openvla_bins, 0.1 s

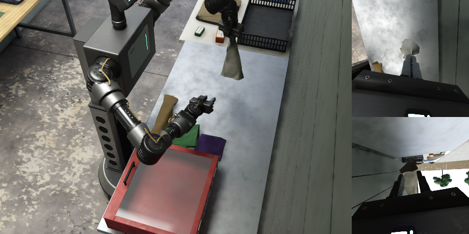R 169 -91 1830, 49 -37 79, -87 -25 42, 34. L 273 -373 1763, 21 41 89, 80 45 -40, 2. Base. Camera 1545, -3 -64 -77

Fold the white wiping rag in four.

130 126 129 132 131 131 79 128 129 127 128 119 117 1 128 128 128
